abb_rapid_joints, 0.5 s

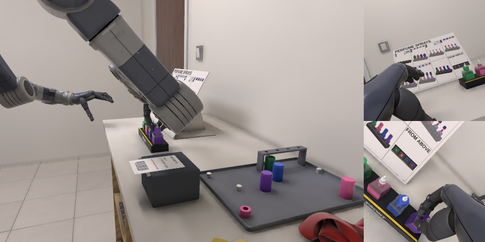R joints 41 42 -87 104 5 -100 85, 473 -162 920, 1 1 -100, 81 -59 0, 7, tips 16 35 123, 23 53 123, 7 62 125, -11 43 56, -22 42 51. L joints 16 43 25 35 65 -91 -84, 604 199 929, 16 -73 -66, -57 48 -66, 96, tips 15 12 123, 21 -106 124, 4 -106 125, -13 -107 122, -28 -104 102. Torso joints 654. Base. Camera -263 -584 1149, 89 39 -24, 41 -91 1
T_ROB_R: MoveAbsJ [41.4,42.0,-87.5,103.8,5.1,-100.3,85.0], vmax, fine, tool0;
T_ROB_R: g_MoveTo 6.8;
T_ROB_R: Set_thumb [16.2,35.4,123.1];
T_ROB_R: Set_index [22.8,52.5,123.2];
T_ROB_R: Set_middle [6.7,62.0,125.0];
T_ROB_R: Set_ring [-10.5,43.1,55.8];
T_ROB_R: Set_little [-22.0,41.8,50.7];
T_ROB_L: MoveAbsJ [16.2,42.8,25.2,35.3,64.8,-90.7,-84.2], vmax, fine, tool0;
T_ROB_L: g_MoveTo 96.0;
T_ROB_L: Set_thumb [15.1,12.0,123.1];
T_ROB_L: Set_index [21.1,-105.7,124.2];
T_ROB_L: Set_middle [4.0,-106.2,125.3];
T_ROB_L: Set_ring [-12.5,-106.9,121.5];
T_ROB_L: Set_little [-28.1,-104.4,102.2];
Set_torso [654.3];
Set_base [0.0,0.0,0.0];

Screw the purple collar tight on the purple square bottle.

T_ROB_R: MoveAbsJ [41.4,42.2,-87.1,104.1,5.6,-100.8,84.4], vmax, fine, tool0;
T_ROB_R: g_MoveTo 9.3;
T_ROB_R: Set_thumb [16.1,33.7,123.2];
T_ROB_R: Set_index [22.8,54.0,123.2];
T_ROB_R: Set_middle [7.1,62.8,124.9];
T_ROB_R: Set_ring [-10.3,42.9,55.7];
T_ROB_R: Set_little [-21.2,41.0,51.4];
T_ROB_L: Set_thumb [15.0,12.0,123.1];
Set_base [-0.1,0.1,0.0];
